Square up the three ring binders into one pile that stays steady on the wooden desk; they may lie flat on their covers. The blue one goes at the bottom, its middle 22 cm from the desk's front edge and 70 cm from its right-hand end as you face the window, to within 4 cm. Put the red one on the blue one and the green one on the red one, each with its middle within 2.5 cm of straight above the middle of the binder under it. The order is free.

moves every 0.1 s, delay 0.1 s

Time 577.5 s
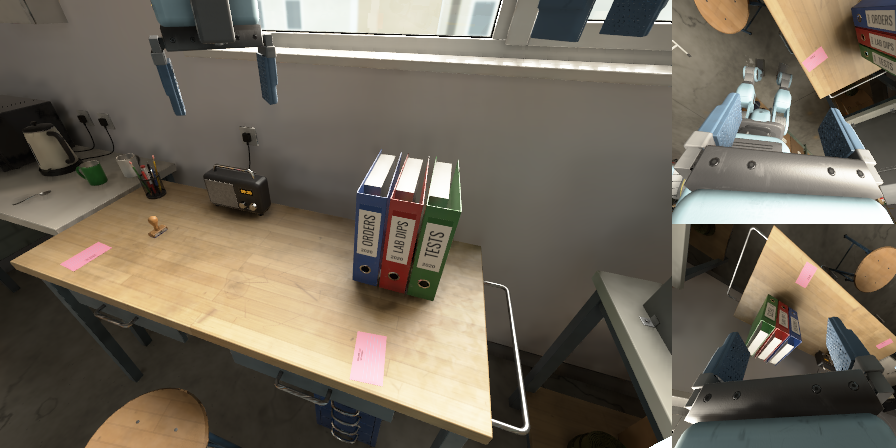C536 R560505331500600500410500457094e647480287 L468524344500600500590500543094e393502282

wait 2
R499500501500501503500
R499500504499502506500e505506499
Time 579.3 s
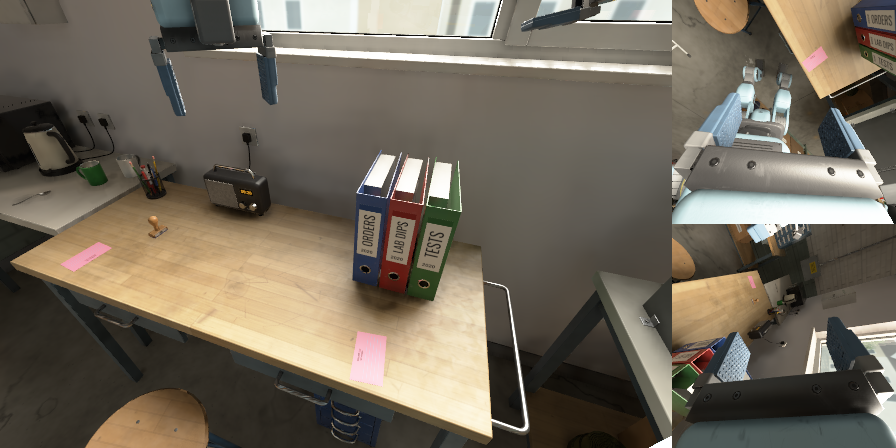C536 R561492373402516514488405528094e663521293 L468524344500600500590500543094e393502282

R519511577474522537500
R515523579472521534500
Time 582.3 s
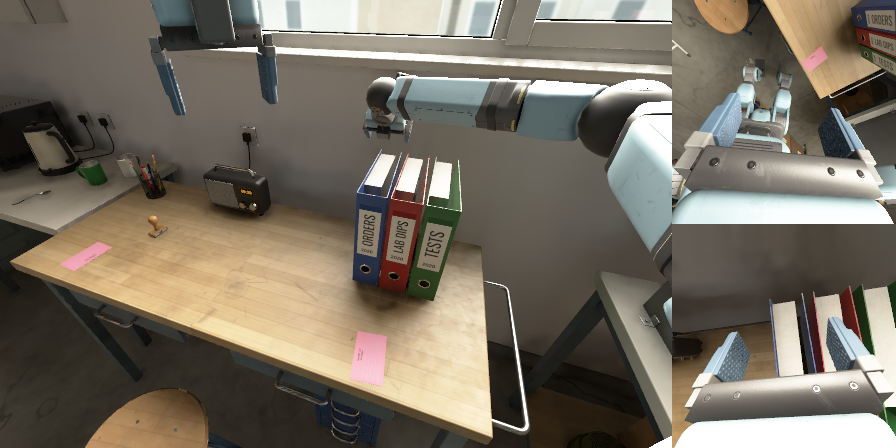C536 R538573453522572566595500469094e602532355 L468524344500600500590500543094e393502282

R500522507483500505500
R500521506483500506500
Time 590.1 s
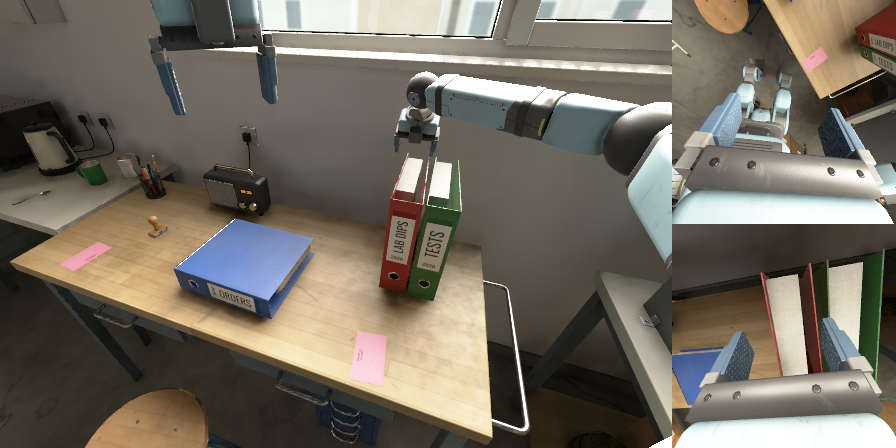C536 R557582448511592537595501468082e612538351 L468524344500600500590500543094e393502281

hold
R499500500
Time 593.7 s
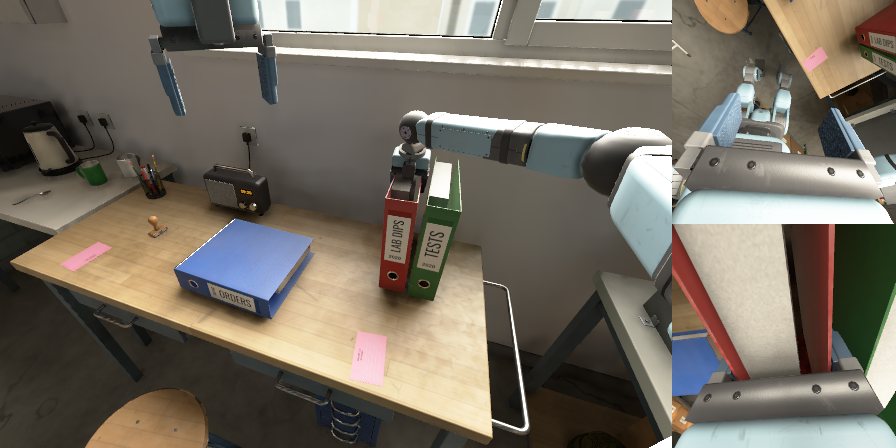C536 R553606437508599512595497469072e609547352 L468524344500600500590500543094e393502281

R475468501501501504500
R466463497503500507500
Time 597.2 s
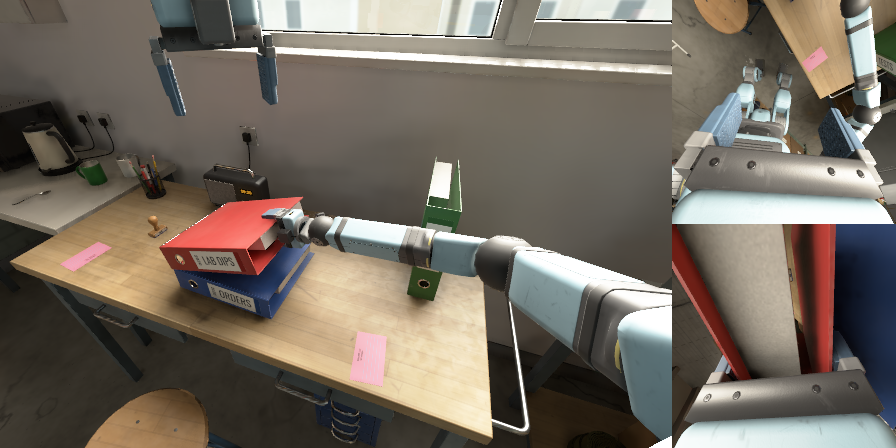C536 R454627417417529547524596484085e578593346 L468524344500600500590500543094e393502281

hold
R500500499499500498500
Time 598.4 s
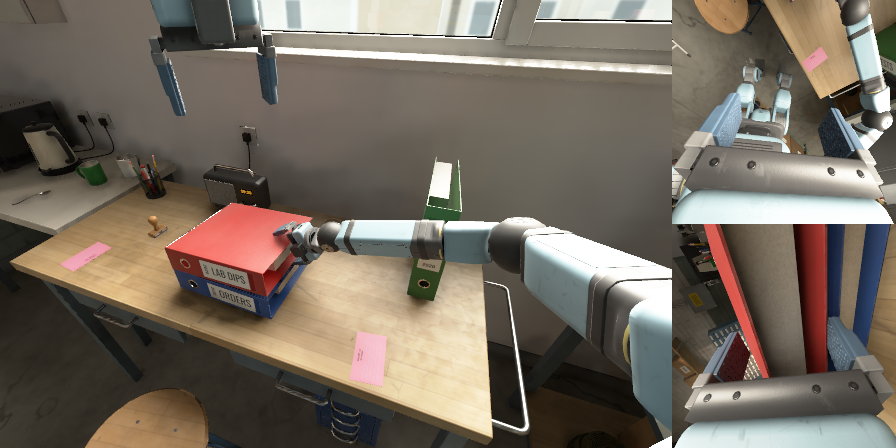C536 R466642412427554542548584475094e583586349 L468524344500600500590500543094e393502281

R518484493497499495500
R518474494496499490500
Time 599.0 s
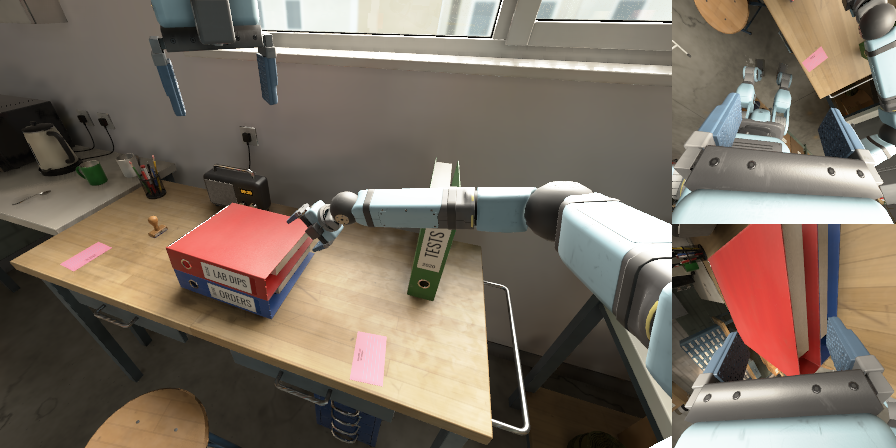C536 R480624409441572536566569471094e596569353 L468524344500600500590500543094e393502281

R537463503494499485500
R538464505495498485496
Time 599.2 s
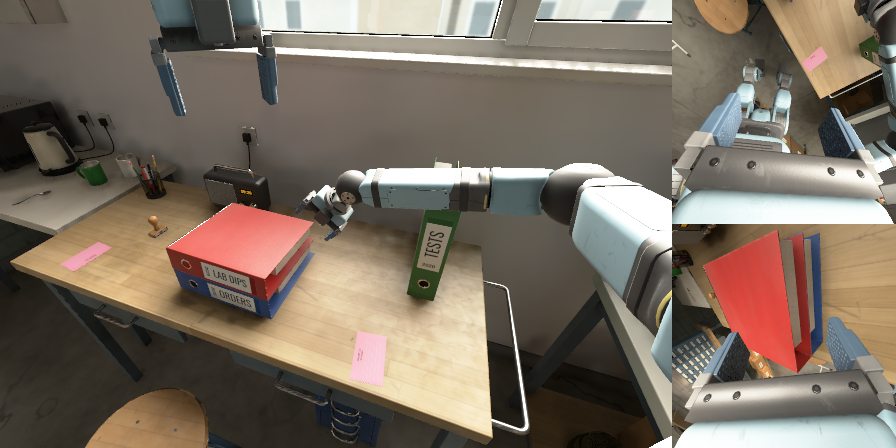C536 R488616410450580533574559469091e600562354 L468524344500600500590500543094e393502281

R540466506495498485500
R542468507495499486500
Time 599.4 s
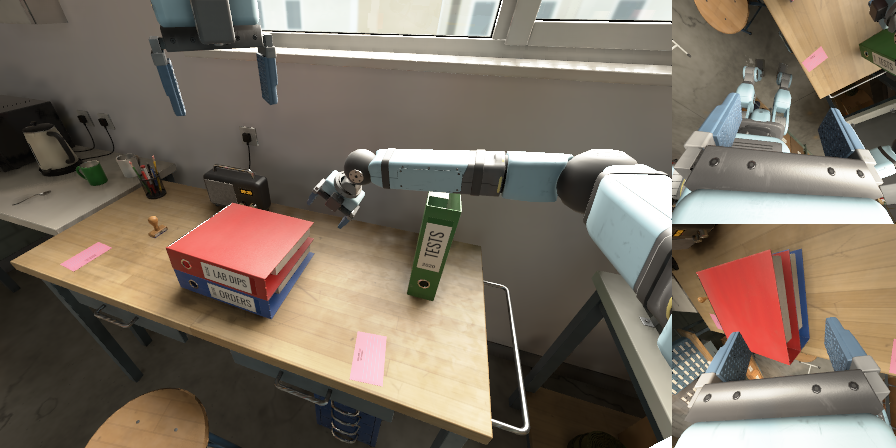C536 R497608411459586529581550468090e604556353 L468524344500600500590500543094e393502281

R543469509496499486500
R544471509496498487500e515478495
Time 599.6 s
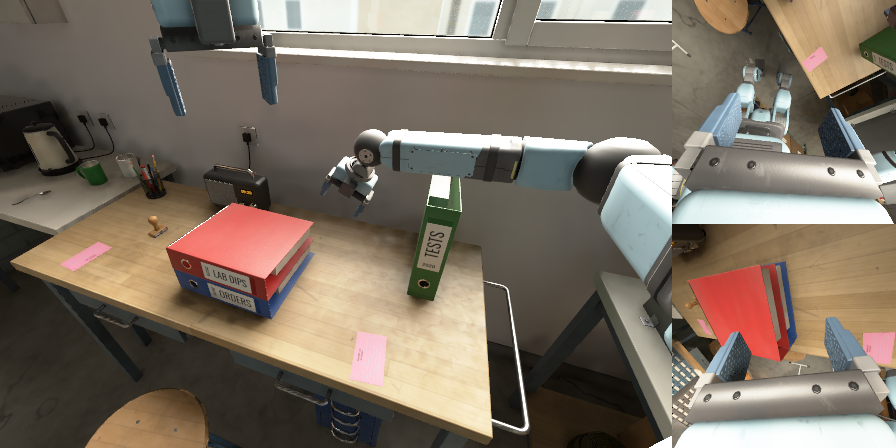C536 R506601412468591526586540467090e608551352 L468524344500600500590500543094e393502281

R546474510496499488500
R547476510496499488500
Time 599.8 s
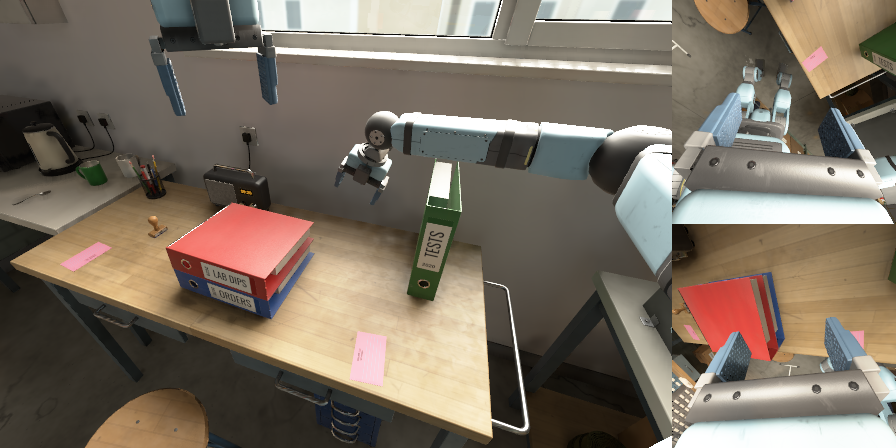C536 R516594414476594523589531467090e611546351 L468524344500600500590500543094e393502281

R549479510496499488500
R550481511497499489500
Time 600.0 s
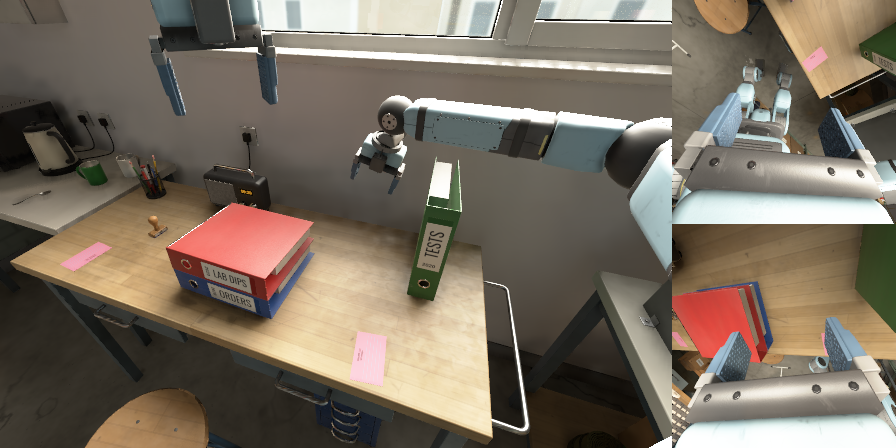C536 R527589416485597520592521467090e615543350 L468524344500600500590500543094e393502281

R550485511497499491500e515489491
R551488511497500492500e517490490
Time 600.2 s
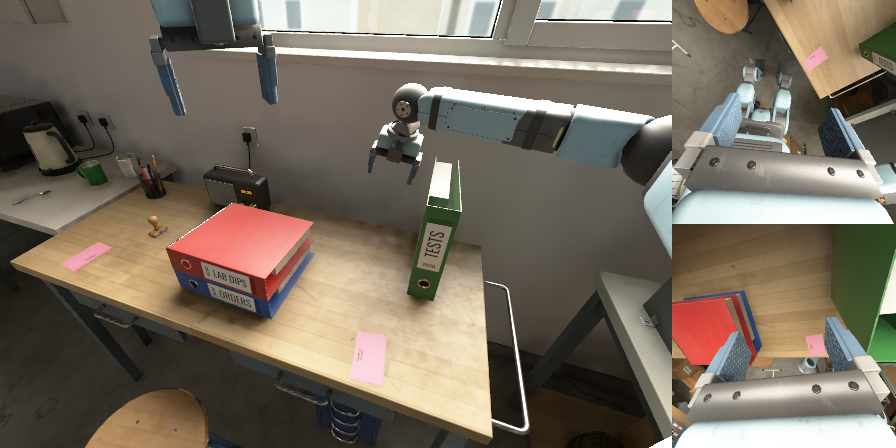C536 R538585419492598518594513467090e618541348 L468524344500600500590500543094e393502281

R551492512498500492500
R551498511498499493500
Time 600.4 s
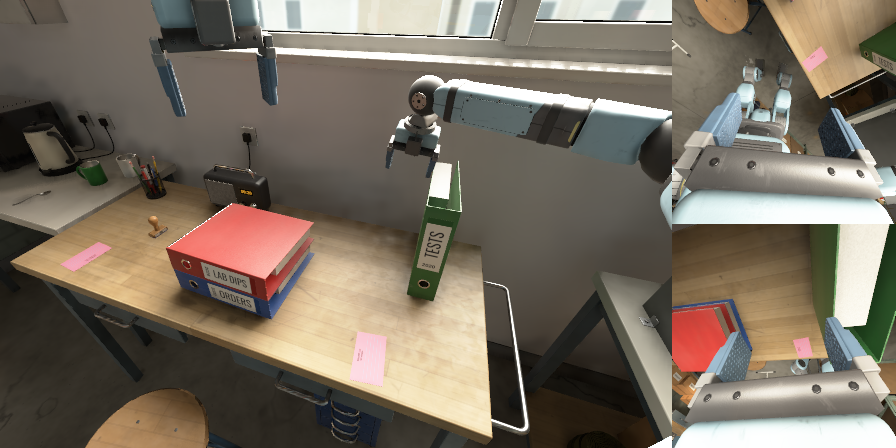C536 R550583421498599515594507467090e622540345 L468525344500600500590500543094e393502281

R547503509498500495500
R541505508499500497500
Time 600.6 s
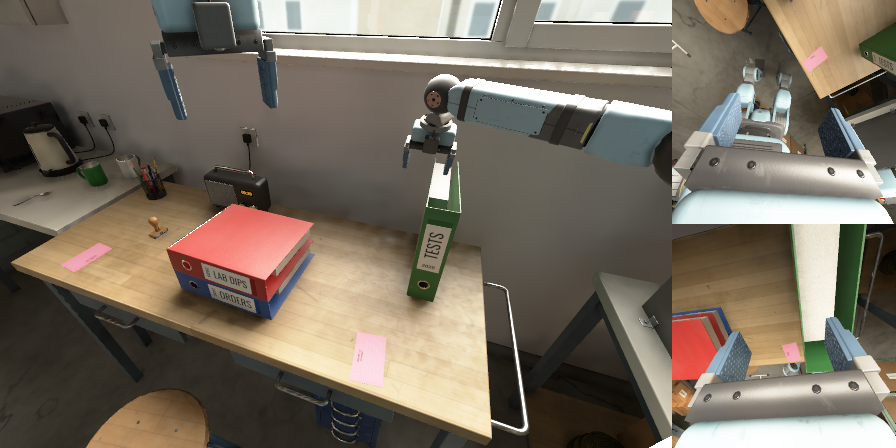C536 R561584424502599514595502468090e626539343 L468525344500600500590500543094e393502282

R533506507
R524506505
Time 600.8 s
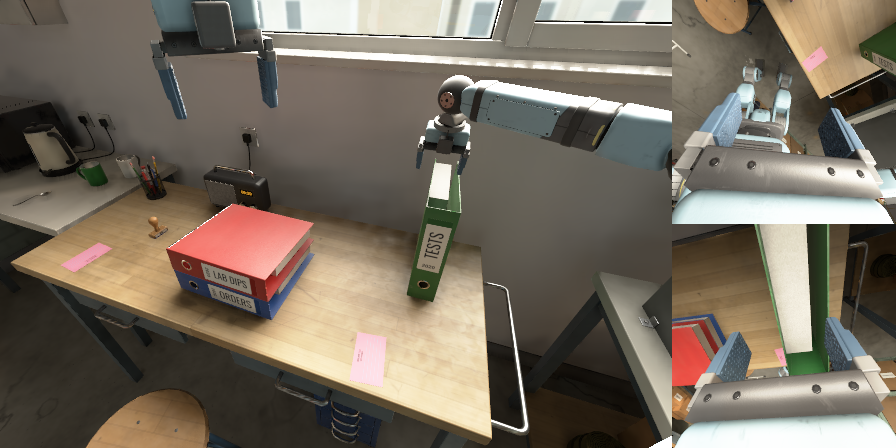C536 R569585425504599513595500468090e629540341 L468525344500600500590500543094e393502281

R512504502
hold
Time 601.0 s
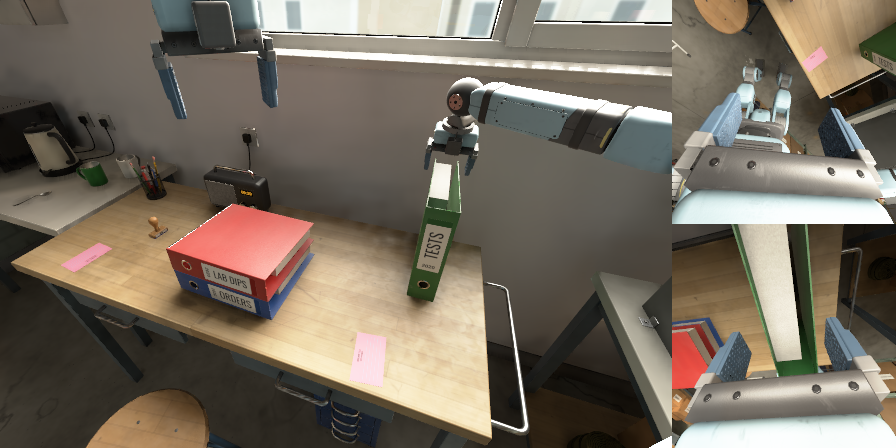C536 R574586426504599513595501468090e631541339 L468525344500600500590500543094e393502281

R500500500
hold
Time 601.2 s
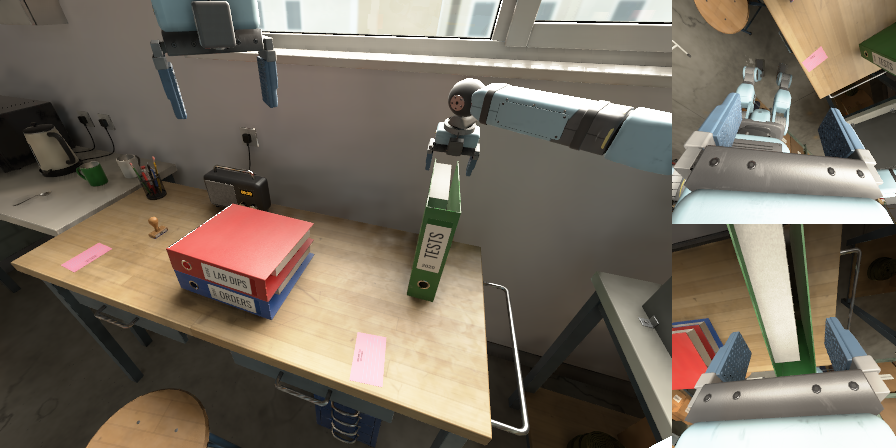C536 R574586426504599513595500468090e631541339 L468525344500600500590500543094e393502281

hold
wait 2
R499501500
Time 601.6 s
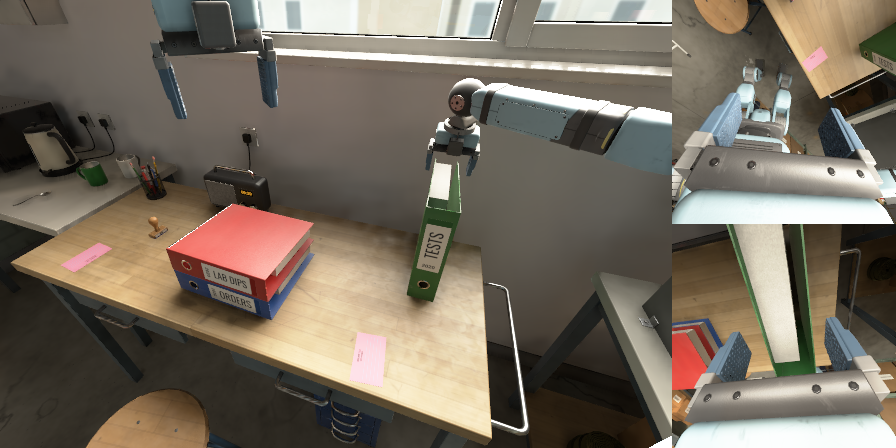C536 R574586426504599513595500468090e631541339 L468525344500600500590500543094e393502281

hold
hold
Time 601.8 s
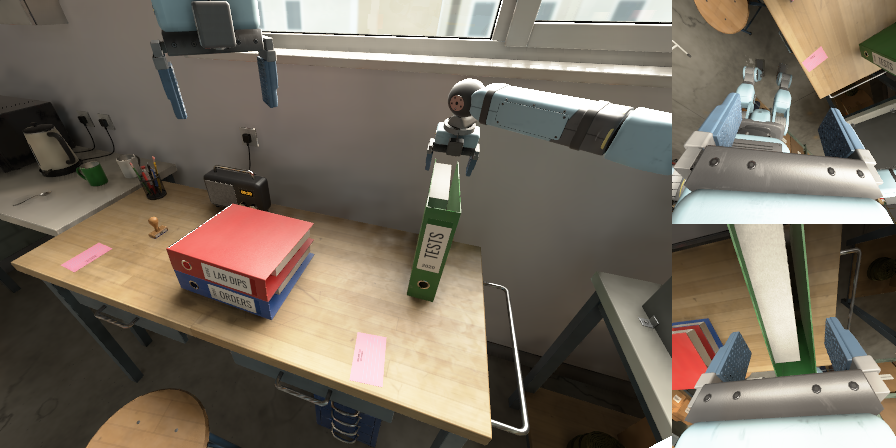C536 R574587426504599513595500468090e631541339 L468525344500600500590500543094e393502281

hold
R502510502
R503521503500499499500e499503502
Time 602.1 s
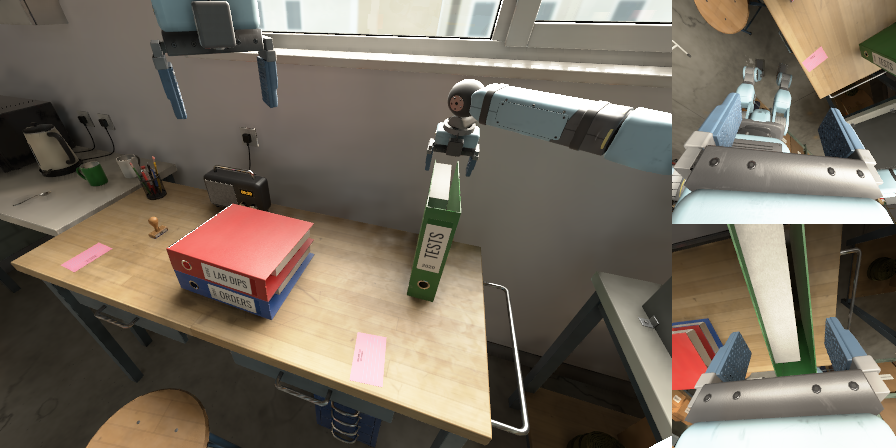C536 R574587426504599513595500468090e631541339 L468525344500600500590500543094e393502281

R503528504e497504503
R502529505
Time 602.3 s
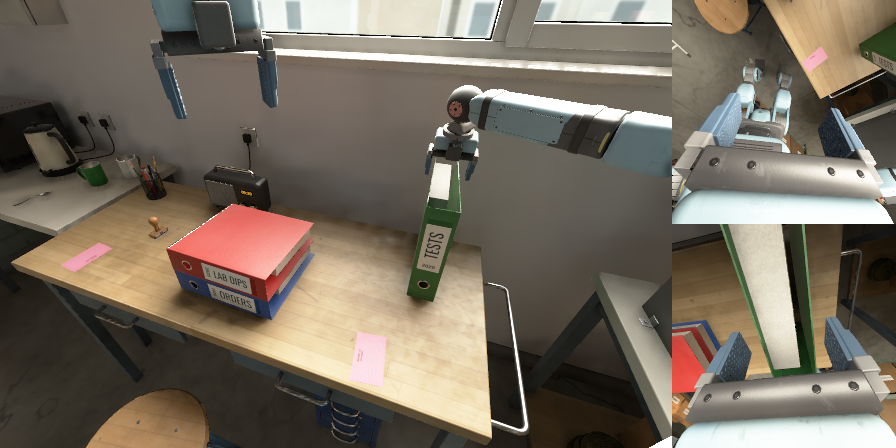C536 R575591427505599513595500468090e631541340 L468525344500600500590500543094e393502282

R502529504
R501526503
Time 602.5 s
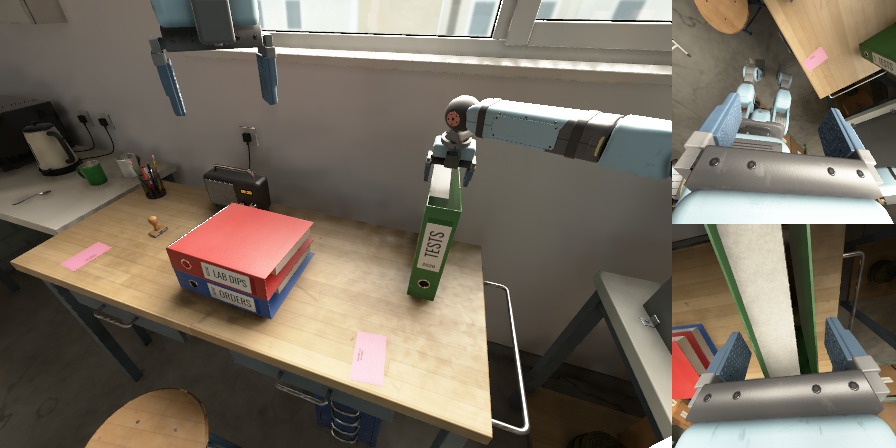C536 R575597428505599513595499469090e630542340 L468524344500600500590500543094e393502281

R501520502
R501513502500500500460
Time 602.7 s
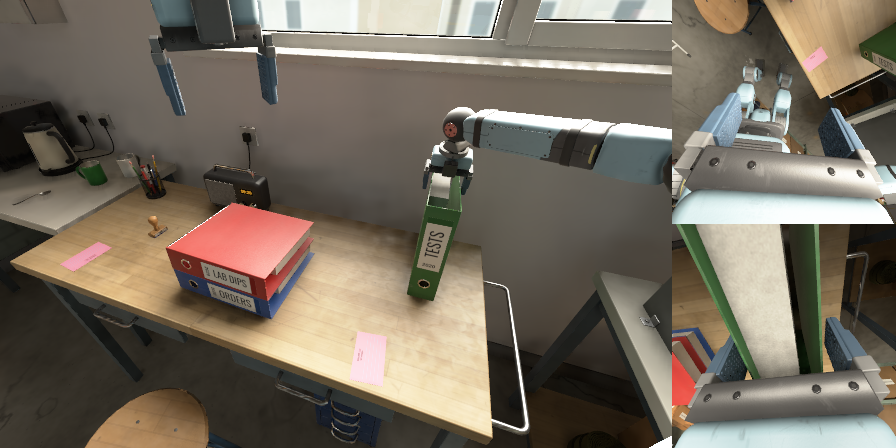C536 R576603429505599513595499469090e629544340 L468524344500600500590500543094e393502281

R500506501500500500460
R500501500500500500460
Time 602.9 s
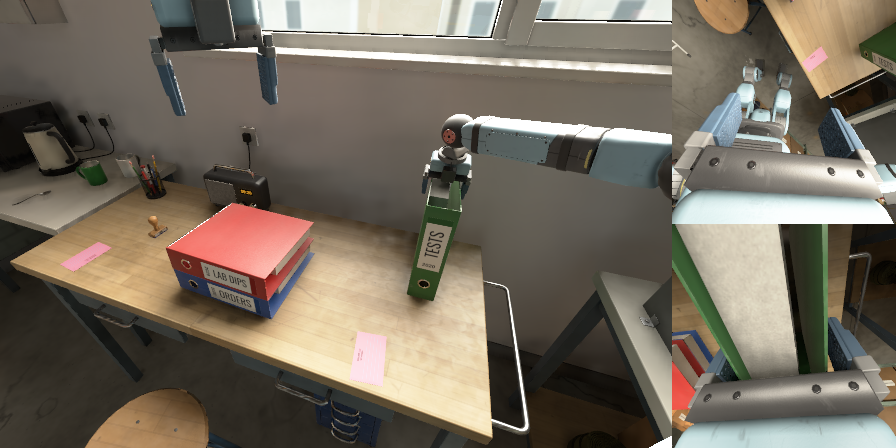C536 R576606429505599513595499469089e629545341 L468524344500600500590500543094e393502281

R500499500500500500460
R500499500500500500490
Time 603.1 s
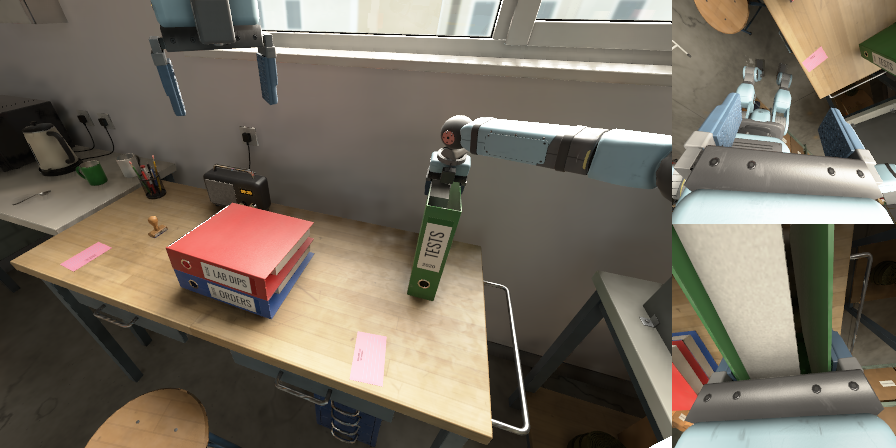C536 R576606429505599513595499469072e629545341 L468524344500600500590500543094e393502281

R500499500500500500490
R500499500500500500490
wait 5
R501498500
hold
hold
hold
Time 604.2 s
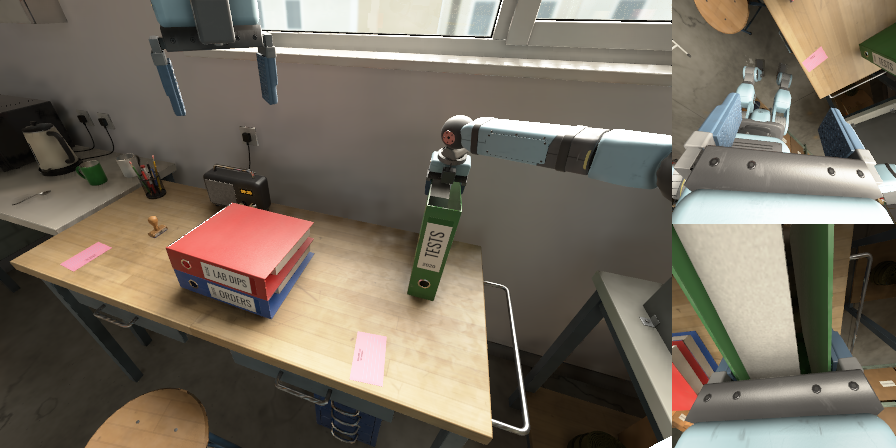C536 R576606429505599513595499468072e629545341 L468524344500600500590500543094e393502281

R494489500500500501500
R487478501500500502500
R477466502501500505500
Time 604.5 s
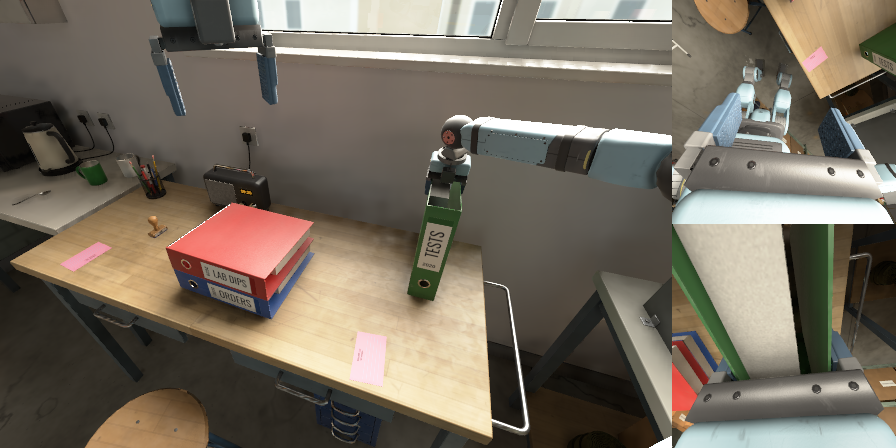C536 R575606429505599513595499468072e628545341 L468524344500600500590500543094e393502281

R470457500502501507500e495487504
R462456498503501510500
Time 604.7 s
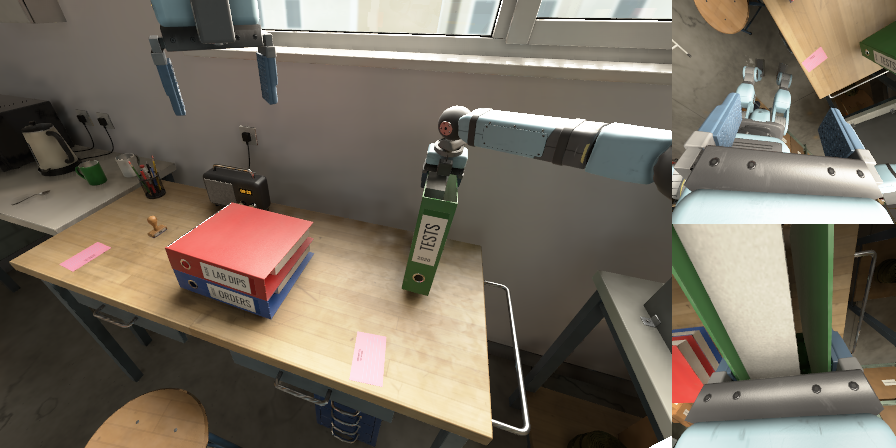C537 R571600430502599514595503468072e627544341 L468524344500600500590500543094e393502280

R458461497503501512500
R456468496504501513500
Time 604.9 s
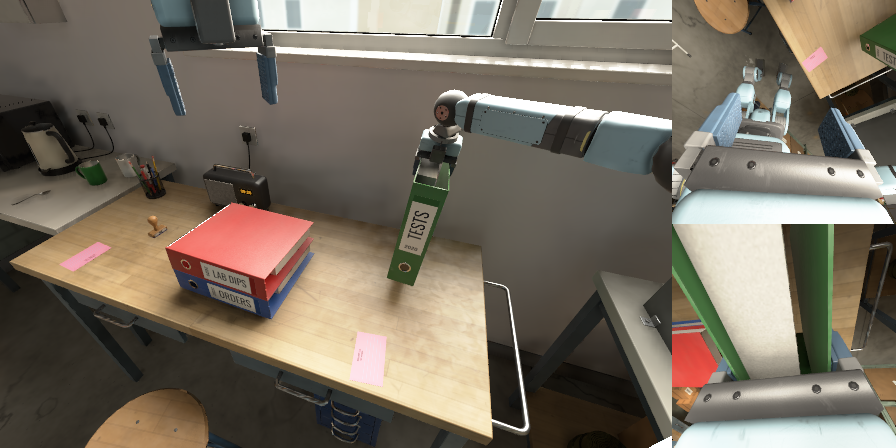C537 R563591430495599516594510467072e626541343 L468524344500600500590500543094e393502281

R454471495504501514500
R451474494504501515500e491497505
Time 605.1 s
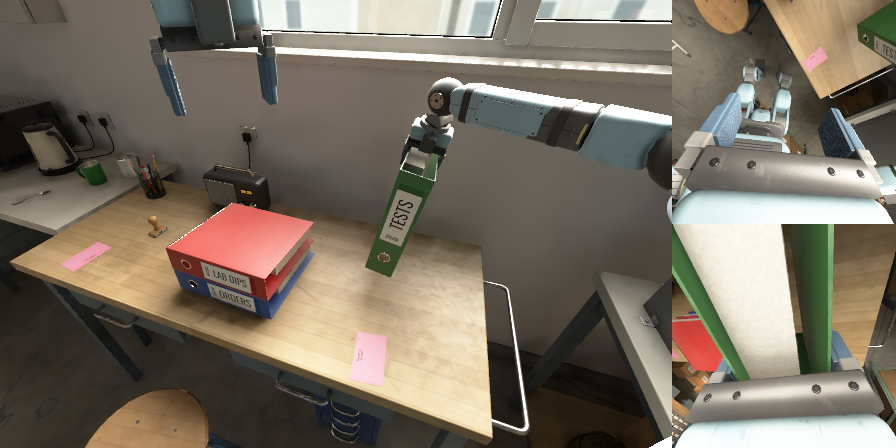C536 R553584429485597520592520467072e624541344 L468524344500600500590500543094e393502281

R449476493504501516500e490499507
R448479492504501516500e489501507
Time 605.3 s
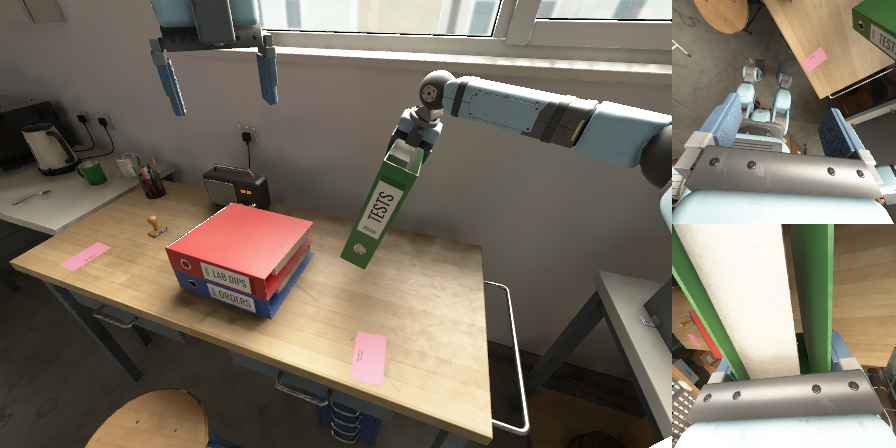C537 R542580428475594523589532467072e622540345 L468524344500600500590500543094e393502281

R448483491503501516500e487502506
R448486492503501516500e485506508
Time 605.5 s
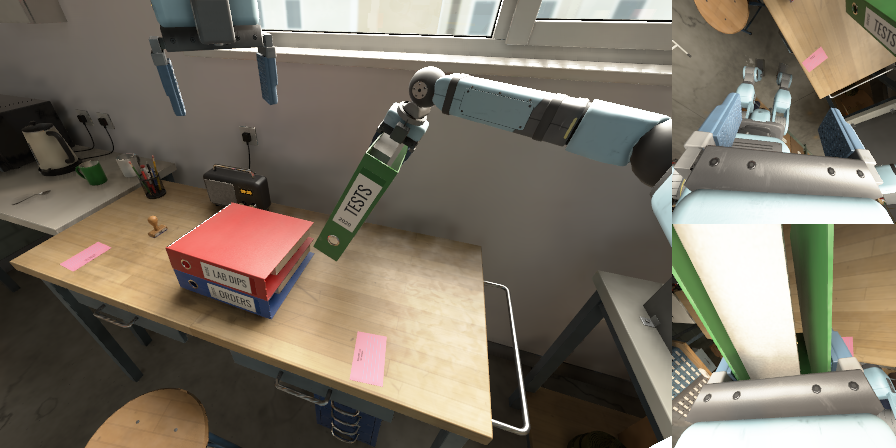C536 R530576427464590527584543467072e620541346 L468524344500600500590500543094e393502281

R447489492504501516500e485506508
R447492492504501516500e485507507
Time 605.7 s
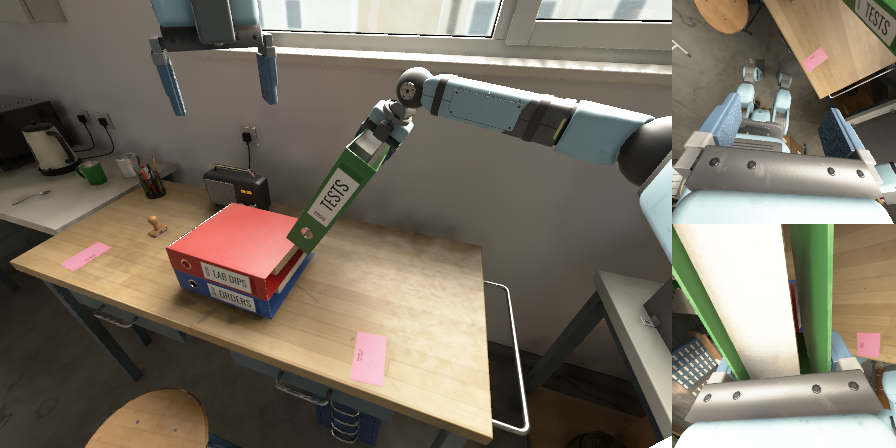C537 R519573426455584529578553467072e617542348 L468524344500600500590500543094e393502281

R448494491504500516500e481510509
R448497491503500516500e481511508
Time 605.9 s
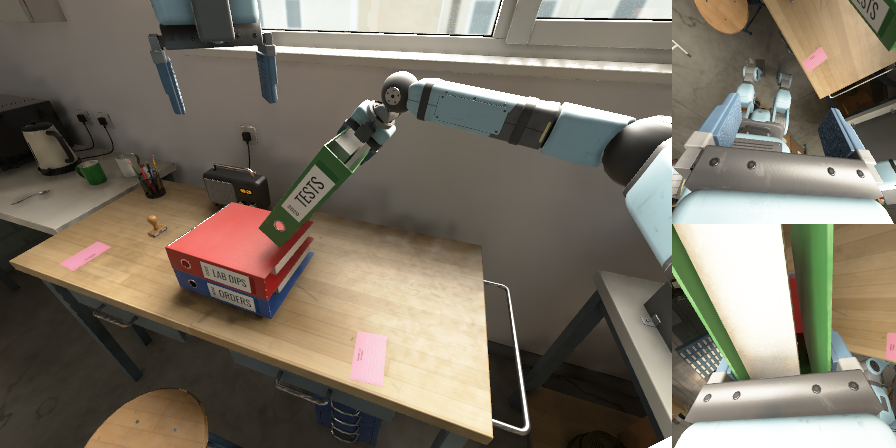C537 R507572424447578533571563468072e613543350 L468524344500600500590500543094e393501281

R448501491503500516500e479512508
R449504492503500515500e475513509
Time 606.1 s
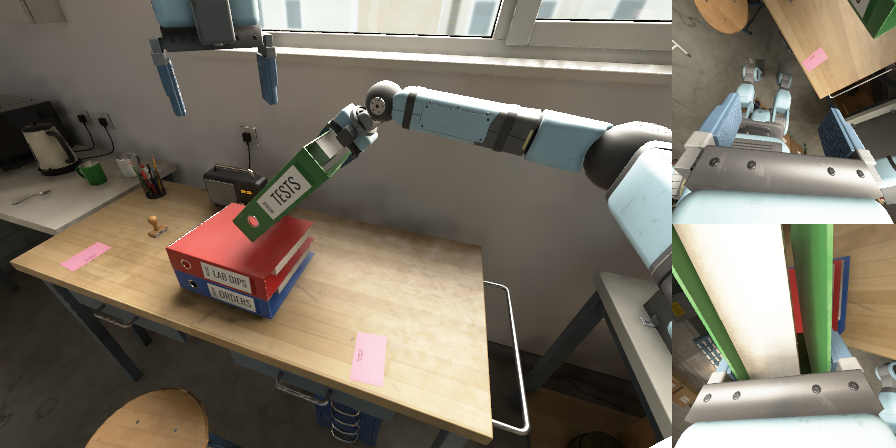C536 R495573423439571536564571470072e608545352 L468524344500600500590500543094e393502281

R450507492503500514500e474515508
R451512492503500514500e472520507
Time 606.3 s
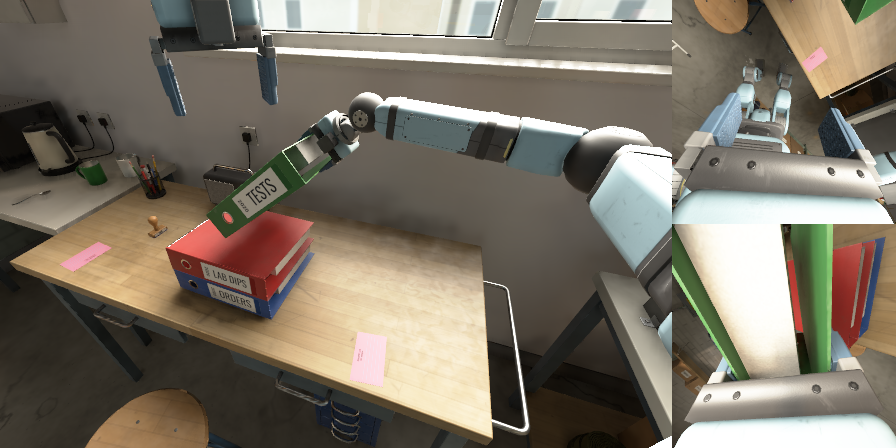C537 R484575422433563538556577471072e602548354 L468524344500600500590500543094e393502281

R453514493503500514500e472523505
R456520493503500512500e470524504
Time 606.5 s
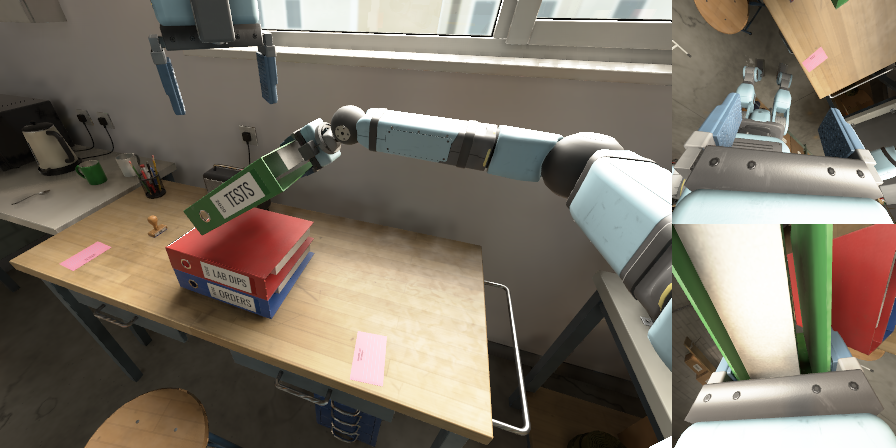C537 R472578420428556541549583473072e595551356 L468524344500600500590500543094e393501281

R460525495502499511500e471525502
R469527496501499510500e476525500
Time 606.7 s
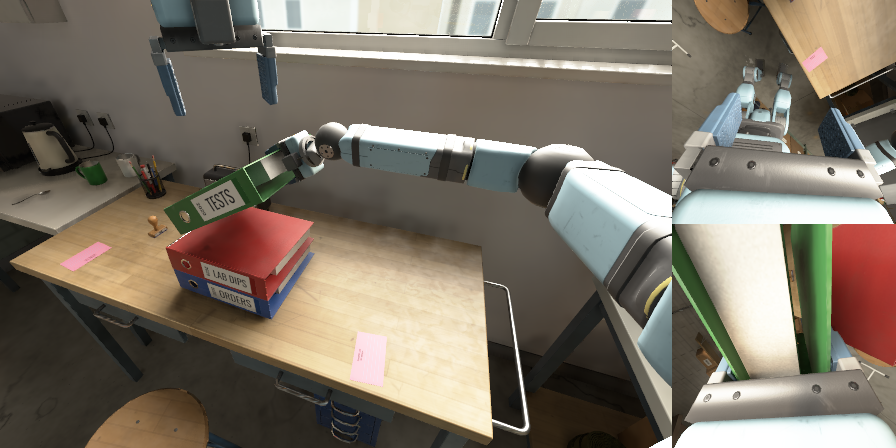C537 R462583420425550543543586474072e588557357 L468524344500600500590500543094e393502281

R481527498502499508500
R495531496503500509500
